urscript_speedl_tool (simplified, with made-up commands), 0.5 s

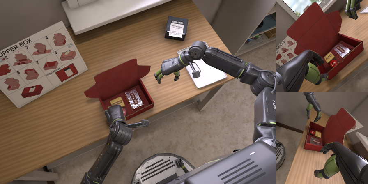R 151 963 461, 1 99 -10, -100 0 -8, 65, tips 15 7 125, 23 86 126, 6 87 126, -10 40 66, -22 39 59. L -81 981 278, -4 100 8, 31 9 -95, 36, tips 15 -22 124, 21 -72 125, 4 -73 125, -12 -73 121, -27 -74 109. Base. Camera 1885, 1 92 38, 100 -1 0

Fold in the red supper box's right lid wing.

right: speedl(in_tool([-0.001, -0.002, 0.000, 0.00, 0.00, 0.01]), a=5)
right: rq_move(82)
right: set_thumb([0.000, 0.000, 0.000])
right: set_index([0.000, 0.003, 0.000])
right: set_middle([0.000, 0.000, 0.000])
right: set_ring([0.000, 0.000, 0.002])
right: set_little([0.000, 0.000, 0.000])
left: speedl(in_tool([0.029, -0.001, 0.005, 0.03, -0.01, -0.05]), a=5)
left: rq_move(160)
left: set_thumb([0.000, 0.000, 0.000])
left: set_index([0.000, 0.000, 0.000])
left: set_middle([0.000, 0.000, 0.000])
left: set_ring([0.000, 0.000, 0.000])
left: set_little([0.000, 0.000, 0.000])
set_base([0.000, 0.000, 0.000])
